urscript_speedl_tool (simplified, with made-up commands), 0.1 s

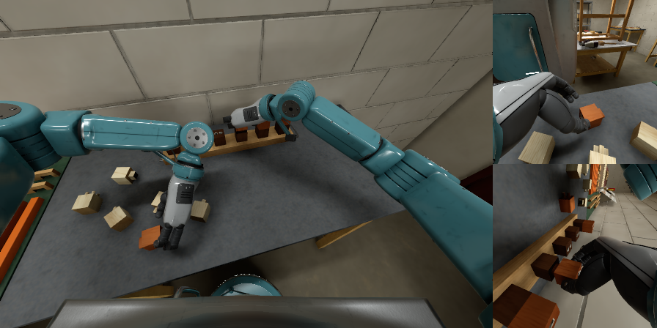R -20 347 444, -17 65 74, -97 1 -24, 34, tips 16 21 124, 22 70 125, 4 70 125. L -197 387 114, -60 77 -22, -35 0 94, 51, tips 15 -14 124, 21 -80 125, 4 -80 125. Base. Camera 459, 0 79 61, 100 0 0

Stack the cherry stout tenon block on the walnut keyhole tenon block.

right: speedl(in_tool([0.026, -0.002, 0.022, 0.00, 0.00, 0.00]), a=5)
right: rq_move(203)
right: set_thumb([0.000, 0.000, 0.000])
right: set_index([0.000, 0.000, 0.000])
right: set_middle([0.000, 0.000, 0.000])
left: speedl(in_tool([0.000, 0.000, 0.000, 0.00, 0.00, 0.00]), a=5)
left: rq_move(120)
left: set_thumb([0.000, 0.000, 0.000])
left: set_index([0.000, 0.000, 0.000])
left: set_middle([0.000, 0.000, 0.000])
set_base([0.000, 0.000, 0.00])
